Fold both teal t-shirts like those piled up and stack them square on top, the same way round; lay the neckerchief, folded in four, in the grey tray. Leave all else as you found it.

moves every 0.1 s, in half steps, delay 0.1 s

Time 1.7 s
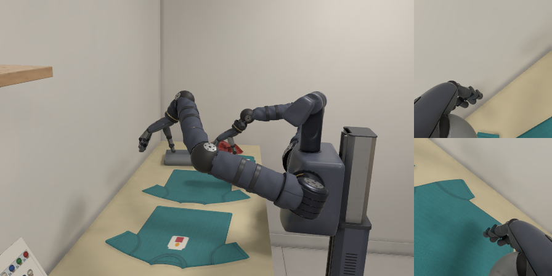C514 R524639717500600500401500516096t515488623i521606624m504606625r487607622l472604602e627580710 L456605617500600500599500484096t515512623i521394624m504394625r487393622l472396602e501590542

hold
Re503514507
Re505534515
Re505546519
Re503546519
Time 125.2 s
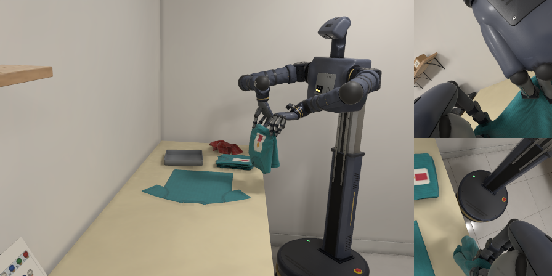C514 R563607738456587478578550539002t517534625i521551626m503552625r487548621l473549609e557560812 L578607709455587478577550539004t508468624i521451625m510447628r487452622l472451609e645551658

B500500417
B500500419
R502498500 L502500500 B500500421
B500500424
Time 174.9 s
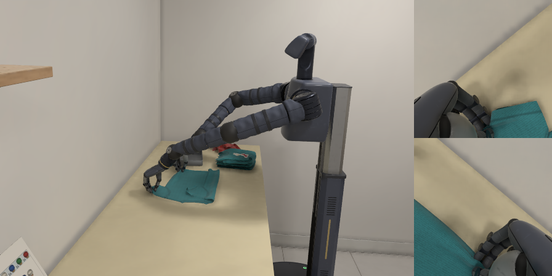C514 R468678770500600500401500511003t515537625i521557625m504554625r487548622l472553609e543585811 L439677697499600500599501489001t515463624i521445625m504448626r488451622l472446609e527596656

Rt500507500i500493500m500494500 Lt500495500i500505500
Ri500493499m500494499l501499500 Lt500494500i500505500
Rt501503498i499492498m500497498 Lt500498500i500506499
R502508502t501513496m501495497 Lt501486495i500508497m501505497
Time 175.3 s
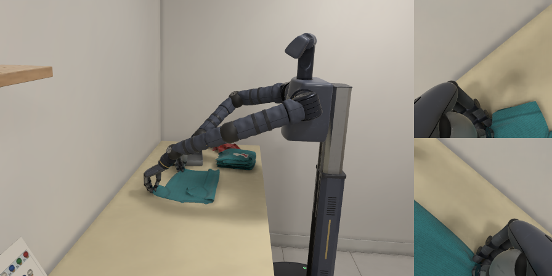C514 R468677769500600500401500511000t514538626i522554627m503551627r487547621l472549609e543585811 L439677697499600500599501489000t515462626i521448626m504451627r488453622l472451609e527596656

Rt503525491i498488495m501492496 Lt503474489i499514494m501508495
R502504500500500502500t504535485i498483492m501489495 L503498496t504465484i498518492m501511494
R504500501499500504500t504537483i498481491m501488494 L507486497499498504500
R504496501501500506500 L508474499501500508500m501510495
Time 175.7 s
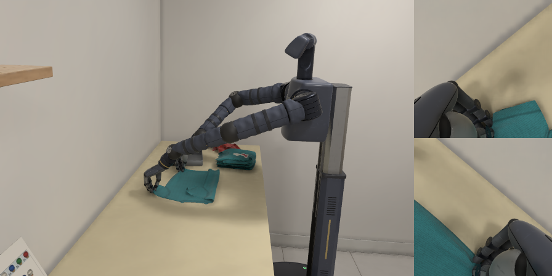C514 R468677769499600500401499511000t514539626i521553626m503552627r487547621l473549609e544585811 L440677696500600500599500489000t515461625i522448626m504452626r488453622l472451609e527596655

R506490501501500508500 L513466498501500508500t504467484
R506488501501500508500t504534484 L517460497501500508500
R508486499500500510500e506496511 L521460498503500509500
R508488499502500511500 L523462498502500511500e500472451
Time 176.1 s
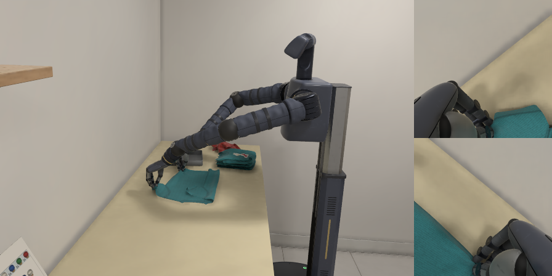C514 R469676770494600501401494510000t515541625i521554627m502549626r487547621l473549609e546585814 L442670696493600500599507489000t515461625i521448626m506451626r488453622l472451609e526591645

R508488499502500511500 L527464497500500510500e502474456
R511490498502500513500i498480491 L531464497500500510500e506480454
R514492498502500514500 L537464496502500513500e508486453
R516492499502500514500 L543462495502500514500
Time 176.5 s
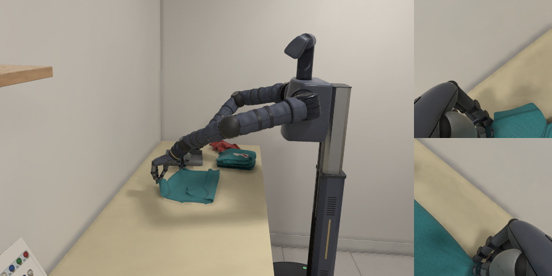C514 R471673769485599502402485510000t515541625i521554627m502549626r487547621l473549609e548585817 L448662695485599501598515490000t515461625i521448626m506451626r488453622l472451609e526586635

R516490499502500514500 L550464494502500514500
R518492499502500514500 L556468494502500514500
R521496498502500514500 L560474494502500514500
R519498497501500516500 L560482494502500514500e519504463
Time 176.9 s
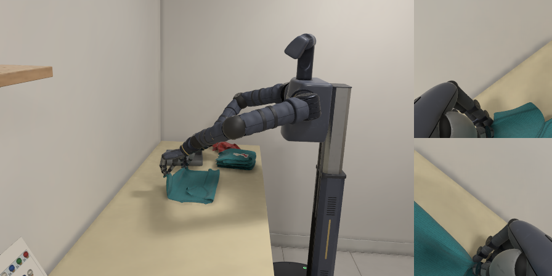C514 R474671769475597503404474510000t515541625i521555627m502549626r487547621l473549609e551588820 L458654694474597502596526490000t515461625i521448626m506451626r488453622l472451609e529584624

R519500497501500516500 L558492494501500516500e518508469
R518502499501500516500 L560502494501500516500e519520475
R518504499501500516500 L562512495502500514500e520528477
R516504499501500516500 L560516494501500516500e520530481
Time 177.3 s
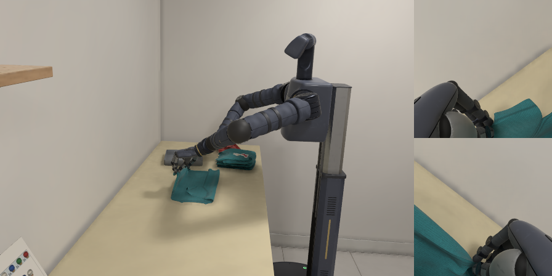C514 R478671769463593504408463510000t515541625i521555627m502549626r487547621l473549609e555592822 L470652693462593504592538491000t515461625i521448626m506451626r488453622l472451609e533587616

R515504497501500516500 L558522494501502516500e519532487
R514504498501500516500 L556526494501500516500e520536489
R514504500501500516500 L552526495502500514500e519536495
R512506500502500514500 L545526496502500513500e517532497
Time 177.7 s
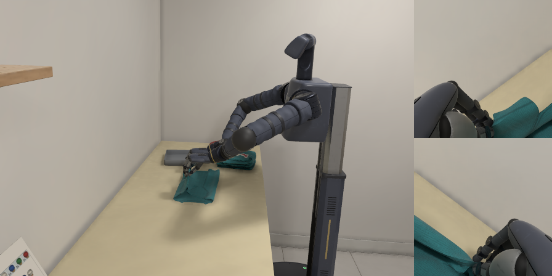C514 R480671768452587505413451510000t515541625i521555627m502549626r487547621l473549609e558596823 L483655691451587505587549491000t515461625i521448626m506451626r488453622l472451609e538594613

R510506500502500513500 L541524497502500513500e514530500
R508506499502500511500 L537526496500500512500
R509506497500500510500 L533530498500500510500
R506506499500500510500 L529530499501500508500
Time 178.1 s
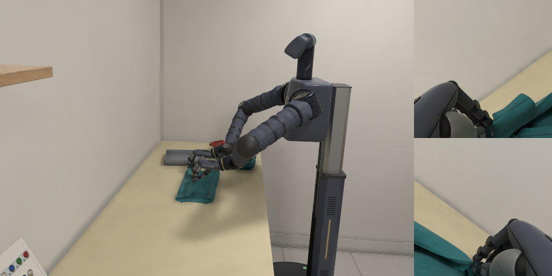C514 R482672768443582506418443509000t515541625i521555627m502549626r487547621l473549609e559600822 L492661691443582506581557492000t515461625i521448626m506451626r488453622l472451609e541600613

R506506499501500508500 L525528498501500508500
R506504501501500508500 L521526498501500508500
R504504501501500506500 L519526497501500508500
R502504500501500504500 L513518498
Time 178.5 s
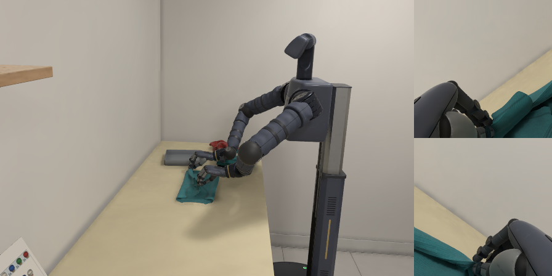C514 R484673768438578506423437509000t515542625i522555627m502549626r487547621l473549609e560603821 L497667690438578506578563492000t515461625i521448626m506451626r488453622l472451609e544607614

hold
hold
hold
hold
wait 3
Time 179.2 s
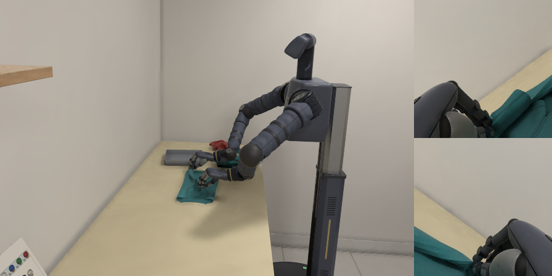C514 R484673768436577507424436508000t515542625i522555627m502549626r487547621l473549609e560604821 L499669690436577506576564492000t515461625i521448626m506451626r488453622l472451609e545609614

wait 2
R506500499 L500502500500500502500e495498505
R510500500502500502500 L502506500
R514502500501500504500 L502508500501500504500
R514502500 L504510499
R514502498499500504500 L502508498499500504500
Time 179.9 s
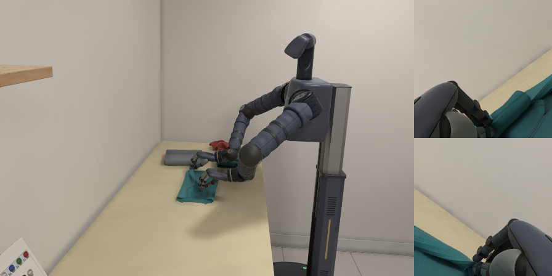C514 R485673768435576507425435508000t515542625i522555627m502549626r487547621l473549609e561604821 L499670690435576507575565492000t515461625i521448626m506451626r488453622l472451609e545609615

R513500498 L502508500
hold
hold
hold
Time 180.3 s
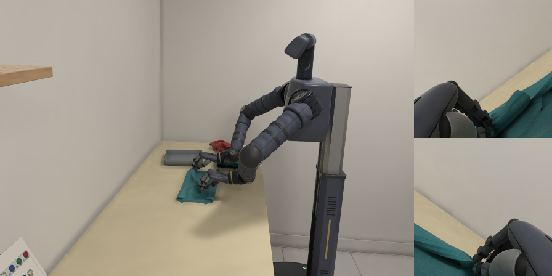C514 R488674768434574507426433508000t515542625i522555627m502549626r487547621l473549609e562605821 L499672690434574506574567492000t515461625i521448626m506451626r488453622l472451609e545610616

Rt503532484m503491495 L502498498t504468485l500499500
R502498500t502521490i499488494m502498497r499506501l498505501 Lt502479490i499509496m498503496r499494501l499494501
R504498501t500499497i499504498m501512499r499517502l498513501 L502498498t500500497i500493500m498489499r499487501l498485501
R504498499t499482500i499514499m500517500r500525502l499520500 L502498498t500516500i500483500m498477502r500479500l500480500
R502498498t499478500i499514499m500520500r500518500l501519499 L502496500t500519500i500484500m500482500
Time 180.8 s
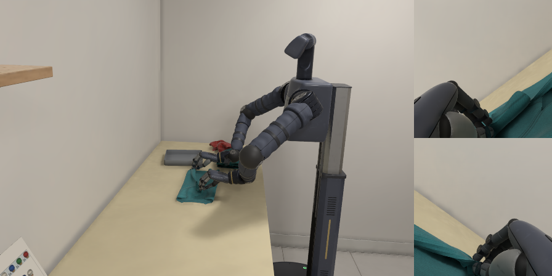C514 R488673768434574507426433508000t516542624i522557626m504552625r487553622l471554610e562605822 L499671690434574506574567492000t515460624i520446626m504449625r487447623l471445610e545610616

R502498498i500513500r501509498l501511499 L504496501i500487499m500488499
R502496500t500493500i500505500m500506500l501505499 Lt500506500i500495499r500495499l501494499
R504496501t500499500i500501500m500501500 L504498499m500498500
Rt500501500m500499500 Lr500498500
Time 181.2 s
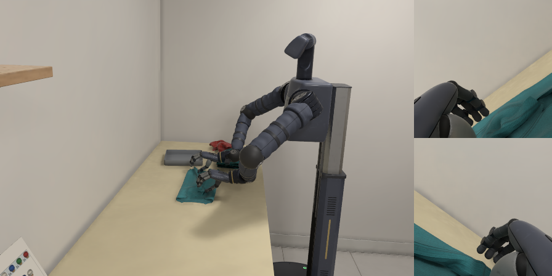C514 R489673767434575507426433508035t515522624i521572625m504572625r487571622l472572609e563605822 L500671690434574506574567492033t515478624i521429625m504429625r488430622l472429609e546610616

R504496499 L506496499
R517488497501500496500e499488508 L518486499501500496500
R529476497499500492500 L531476497499500492500
R535468498500498490500 L531468499500502490500e497478481
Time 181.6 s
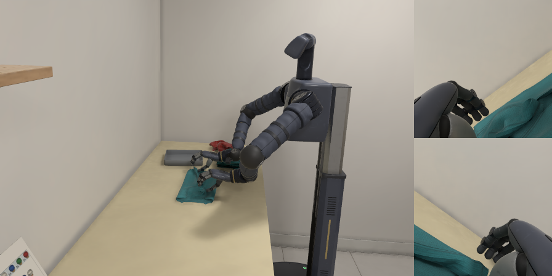C514 R491672767434575507425434508034t515522624i521571625m504571625r487571621l472573609e563604823 L502669690434575507575566492034t515478624i521429625m504429625r488428622l473426609e546610614

R536464500500494488500 L522466500498506487500
R536462502501488484500 L513466504497512485500
R536462504499484484500 L505464505497516485500
R532462506499482484500 L503464509497518485500
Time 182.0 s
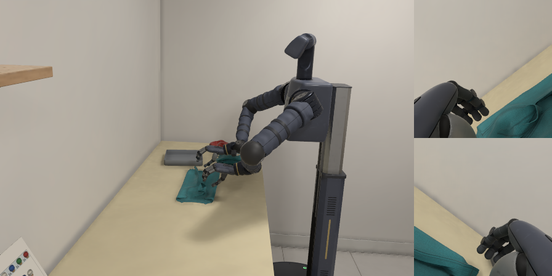C514 R499664767442581504419442504034t515523624i521571625m504571625r487571621l472573609e567597830 L507662690442581508580558487034t515478624i521429625m504429625r488428622l473426609e545604610

R530462505501482484500 L504466511497518483500
R525464506500482486500e529450531 L504470513497518485500e491454484
R521468508500484486500 L502474513498516487500e490458490
R515474509500486488500 L500480512498512487500
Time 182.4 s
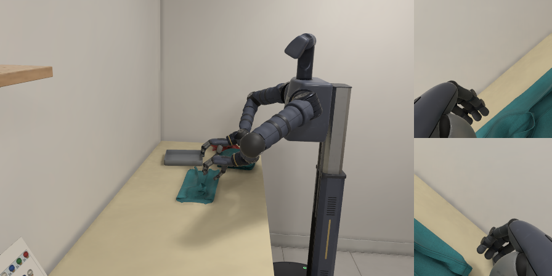C514 R506656768452587497413451493034t515523624i521571625m504571625r487571621l472573609e574586838 L509655692453587513584549475034t515478624i521429625m504429625r488428622l473426609e544595605

R509480508500490490500 L500484510498510489500
R505490505 L499492506
R502496502500498498500 L500498502
R500500500 L500500500500502500500
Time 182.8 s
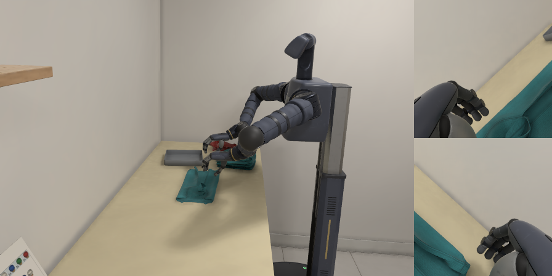C514 R508652769458591494410458486034t515523624i521571625m504571625r487571621l472573609e578580841 L509652694460591515585542468034t515478624i521429625m504429625r488428622l473426609e543589604

hold
hold
B501500500
B510500500
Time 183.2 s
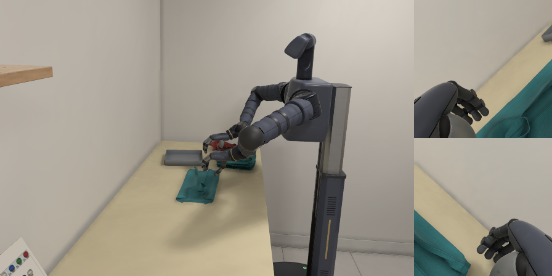C514 R508652769459591494410458486034t515523624i521571625m504571625r487571621l472573609e578580841 L509652694460591515584542467034t515478624i521429625m504429625r488428622l473426609e543589604

B525500500
B538500500
B543500500
B538500500
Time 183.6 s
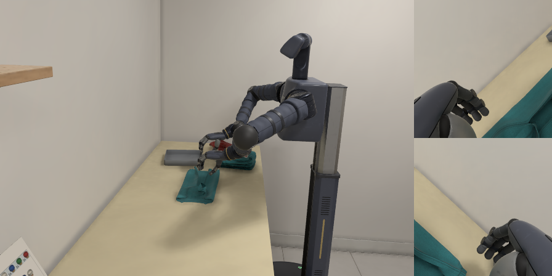C514 R500651770458591494411458486034t515523624i521571625m504571625r487571621l472573609e569580842 L501651695460590515584543467034t515478624i521429625m504429625r488428622l473426609e533589604

B524500500
hold
hold
hold
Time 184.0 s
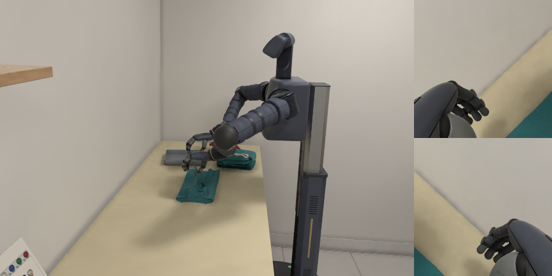C514 R486653771459591494410459486033t515523624i521571625m504571625r487571621l472573609e558580843 L486653696461591515585542467034t515478624i521429625m504429625r488428622l473426609e522589605

hold
hold
hold
hold
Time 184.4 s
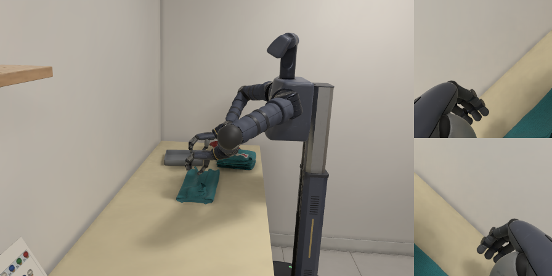C514 R488652771459591494410458486033t515523624i521571625m504571625r487571621l472573609e558580843 L489652696460591515584542467034t515478624i521429625m504429625r488428622l473426609e523589605

hold
hold
hold
R502502500500496500500 L489502506499496494500
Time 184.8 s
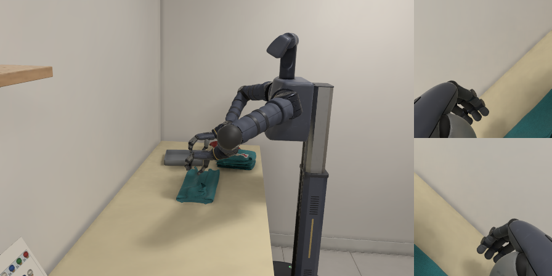C514 R488652771458591494410458486033t515523624i521571625m504571625r487571621l472573609e558580843 L489652696460590515584543467034t515478624i521429625m504429625r488428622l473426609e523589605

R510500500500490498500 L484502511496494487500
R516500501500488498500 L483502517495492483500
R518500501500486498500 L481506517495490481500
R516502499500484498500 L478514519494490479500
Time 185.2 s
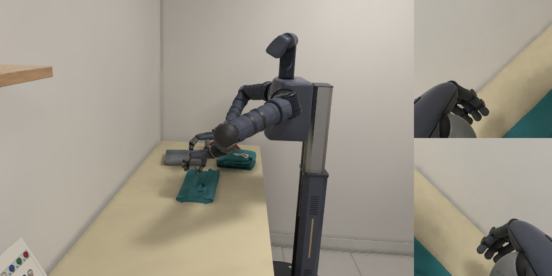C514 R490652771460591492411459481033t515523624i521571625m504571625r487571621l472573609e561579844 L486653697467594512589535470034t515478624i521429625m504429625r488428622l473426609e519588608

R516500499500484498500 L479518517494488477500
R518502499500484498500 L481524515494488475500e475492538
R520502500500482498500 L485528514494488475500e477494539
R520502500502480498500 L489530514492488474500e479498537
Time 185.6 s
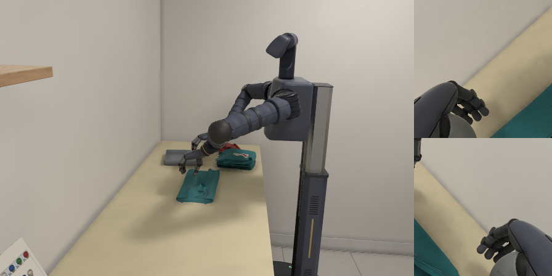C514 R494652770462592487413460470033t515523624i521571625m504571625r487571621l472573609e565578846 L482657701484599505596517477034t515478624i521429625m504429625r488428622l473426609e514586616

R520502501502480498500 L494534511494488477500e484504536
R518502499500480498500 L497544508495492483500
R518504499500478498500 L499552504496498487500
R520504500500478498500 L502554502499500492500
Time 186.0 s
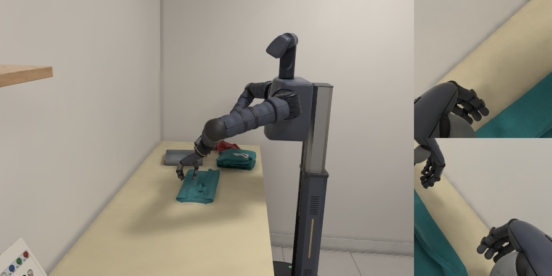C514 R498653770466592483418462457033t515523624i521571625m504571625r487571621l472573609e570576847 L481665703500600500599500484034t515478624i521429625m504429625r488428622l473426609e511587624

R520504500500478498500 L504550501501500494500
R518506499501476496500 L512532500
R518506499503476496500 L518510499e502506502
R518506499502476498500 L525500498e500498498
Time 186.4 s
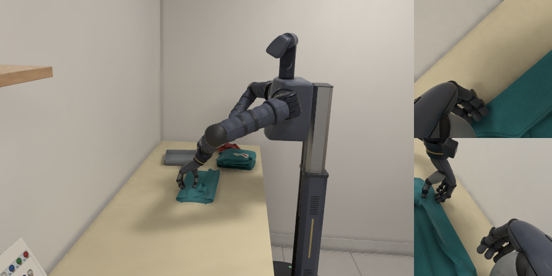C514 R503654769471593478427463443033t515523624i521571625m504571625r487571621l472573609e574575848 L483675704505600499599495484034t515478624i521429625m504429625r488428622l473426609e512593626

R518506499500476498500 L529500497
R516506499501476496500 L533500496
R514506498503478496500 L535500496
R513506494507478497500 L537500496
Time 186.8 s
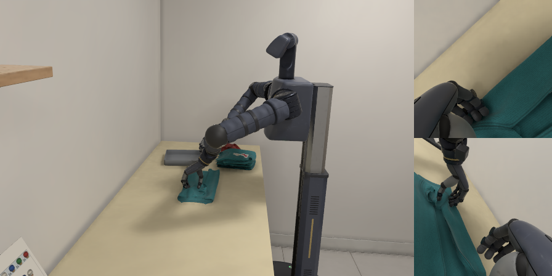C514 R507656769477594474437465430033t515523624i521571625m504571625r487571621l472573609e576575849 L489675703505600500599495484034t515478624i521429625m504429625r488428622l473426609e512594625

R513508496511478496500 L537500496
R513510496511480494500 L540500495e504506499
R513512496511480494500 L541502495e502504498
R513512496511480496500 L541502497
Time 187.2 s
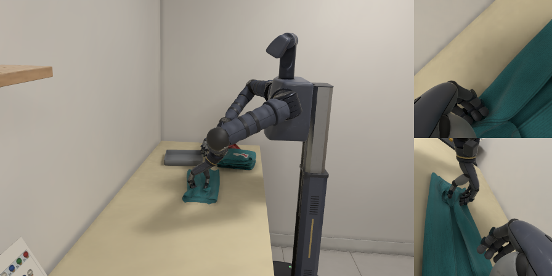C514 R510657768484596477449472419033t515523624i521571625m504571625r487571621l472573609e570571848 L497675702505600500599495484034t515478624i521429625m504429625r488428622l473426609e514595623

R513512498513480496500 L539502497
R511514498513482494500e469486491 L537500496e504508501
R509514497511482496500e473494491 L535500496e504508501
R511514498509482495500e473496489 L533500496
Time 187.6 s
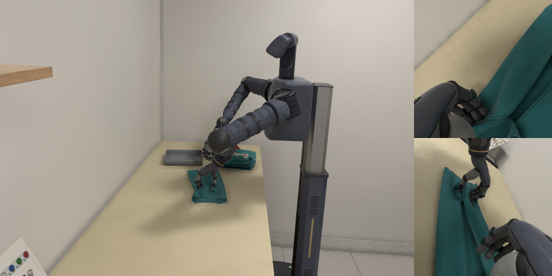C514 R513660768490598484461481410033t515523624i521571625m504571625r487571621l472573609e563567846 L506675701505600500599495484034t515478624i521429625m504429625r488428622l473426609e514597623

R509512497509482495500e477498492 L531500497
R509514497511484496500e477504492 L527500497
R507514495511484496500e479506492 L521498498
R507514497509486495500 L514490500500504502500
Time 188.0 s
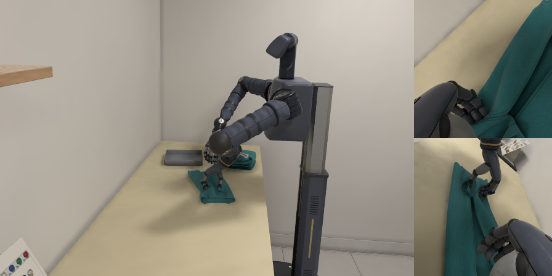C514 R515664768495599491473489404033t515523624i521571625m504571625r487571621l472573609e558566844 L512675701505600500599495484034t515478624i521429625m504429625r488428622l473426609e516599622

R507514497507486497500 L508480503500508502500
R505512497507488497500e483504491 L503470507499512504500e498492498
R504510499507488497500e485506493 L503466507501514504500e495478495
R504510499507488497500e487506494 L503468507501514504500e492474497
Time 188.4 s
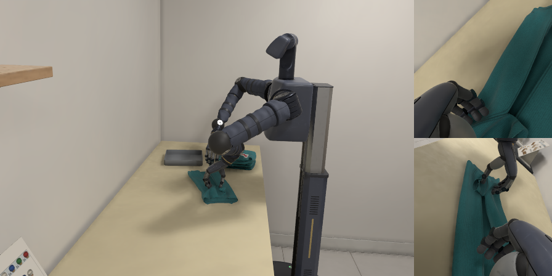C514 R516667767498600496483496402033t515523624i521571625m504571625r487571621l472573609e553568842 L514671701503600499598497479034t515478624i521429625m504429625r488428622l473426609e515599622

R504508499506490499500e489506494 L503474505501512504500e494480497
R502506498 L504486503
hold
hold
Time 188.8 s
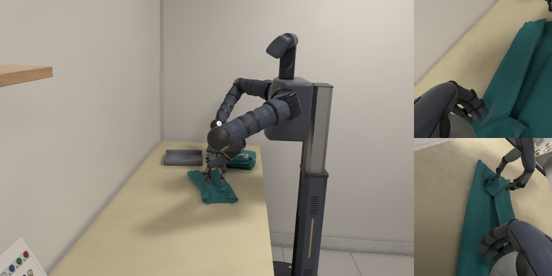C514 R517668767500600500489500401033t515523624i521571625m504571625r487571621l472573609e551569841 L515666702500600500596500471034t515478624i521429625m504429625r488428622l473426609e514595621

hold
R500500500500498500500 L492494511502508502500
R500498502500496500500e508508503 L486486522503514505500
R500498502500494500500e510514504 L482482531503518507500
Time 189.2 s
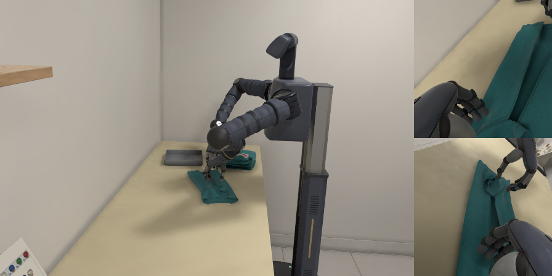C514 R517668767500600500490500400033t515523624i521571625m504571625r487571621l472573609e551569840 L514665704499600501595501467034t515478624i521429625m504429625r488428622l473426609e514594621

R500500502500492500500e508514503 L482484535503520507500
R500498502500492500500e508512503 L477484539505522507500
R498496502500492498500e506508503 L476482543505524507500
R498498502500492500500e502506500 L474482546505526509500
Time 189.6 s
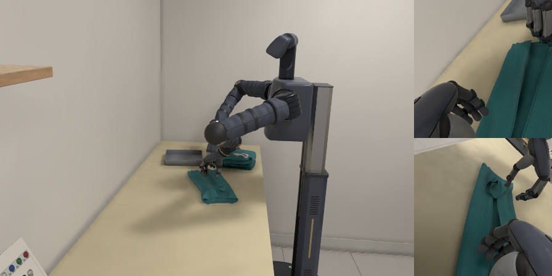C514 R517668768500600500496500400033t515523624i521571625m504571625r487571621l472573609e553571841 L509661712495600504588507453034t515478624i521429625m504429625r488428622l473426609e511590624

R500498500500490500500e504512501 L473488550506528509500
R500498502500490500500e502508500 L472490554506528509500
R499498504500490500500 L472492556505528509500
R498496502500490500500 L470496558501530504500
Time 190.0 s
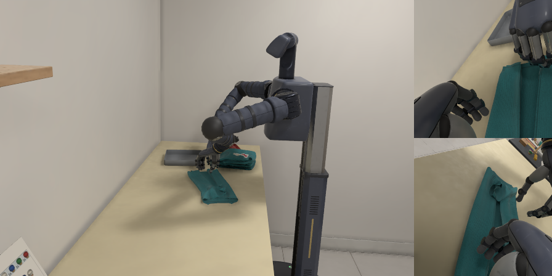C514 R517667768500600500503500400033t515523624i521571625m504571625r487571621l472573609e554573841 L503659724489599509576514436034t515478624i521429625m504429625r488428622l473426609e508586629

R498496500500490500500 L467500559498530500500e480470547
R498498502500490500500 L469504562494530497500e476456559
R497498504500490500500 L469506562493530495500
R499498504500490500500 L469508562493530495500
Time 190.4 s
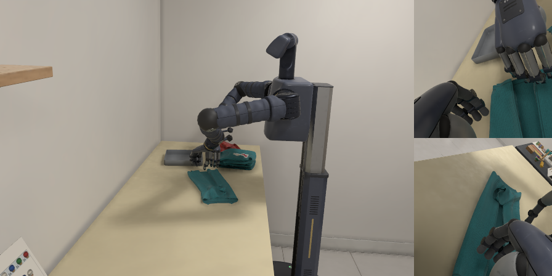C514 R516667768500600500511500401033t515523624i521571625m504571625r487571621l472573609e553574841 L496659737492599509559512420034t515478624i521429625m504429625r488428622l473426609e504580639

R500498502500490500500 L471510560492528497500e491478565
R500498500500490500500 L474512558492526497500e495492562
R498496500500492500500 L474516554493526495500e498496567
R498496502500492500500 L477516551495524495500e502490571
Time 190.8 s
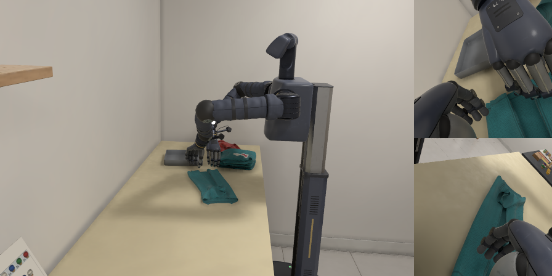C514 R516667769500600500518500402033t515523624i521571625m504571625r487571621l472573609e552574841 L490662750497600504541505409034t515478624i521429625m504429625r488428622l473426609e502574655

R498498502500492500500 L479514549496522497500e506486572
R502500500500494500500 L480514543496518499500e508502560
R502498500500496500500 L484512536496514499500e508526536
R500498500 L493508519498510498500e503530515
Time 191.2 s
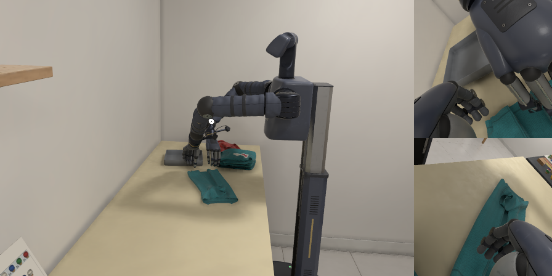C514 R516666769500600500523500403033t515523624i521571625m504571625r487571621l472573609e551573840 L486665760499600500527501404034t515478624i521429625m504429625r488428622l473426609e503572669

hold
L498500500
hold
hold
